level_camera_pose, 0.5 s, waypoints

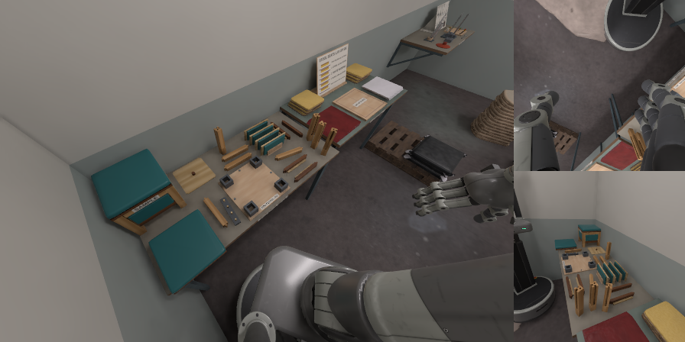R 598 519 221, 0 100 0, -96 0 29, 142, tips 0 -84 177, 30 81 179, 0 81 179, -30 81 179. Base. Head 19 55. Camera 962, 0 81 58, 100 0 0
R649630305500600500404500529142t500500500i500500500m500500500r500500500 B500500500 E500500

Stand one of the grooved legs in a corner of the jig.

R634626335500600500402500517110t500514499i500479499m500479499r500479499
